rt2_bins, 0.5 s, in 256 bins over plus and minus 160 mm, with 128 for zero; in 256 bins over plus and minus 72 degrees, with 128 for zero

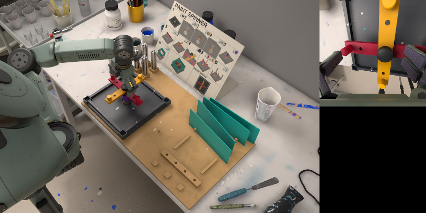R 596 204 132, -2 22 -98, 7 -97 -22, 120. Camera 146 -634 1195, 37 48 -80, 78 -62 -1

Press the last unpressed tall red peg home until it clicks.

0 128 128 118 127 128 128 0
